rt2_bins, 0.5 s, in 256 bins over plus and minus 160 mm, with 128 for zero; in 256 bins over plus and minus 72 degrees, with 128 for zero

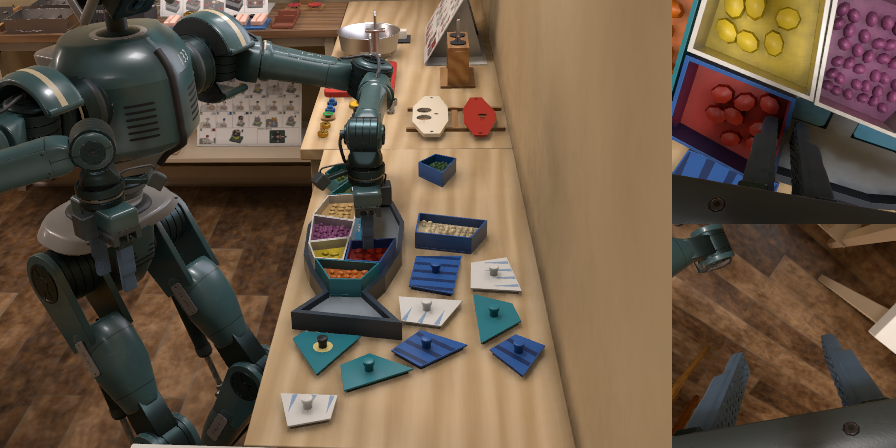R 314 -320 181, 0 0 -100, 98 -18 0, 61. L 449 154 58, 0 -1 -100, -60 80 -1, 12. Base. Camera 1282 -1077 847, -53 72 -45, 82 57 -4

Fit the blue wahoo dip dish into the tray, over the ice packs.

0 128 128 128 128 128 128 113 150 158 151 128 128 118 227 128 128 128
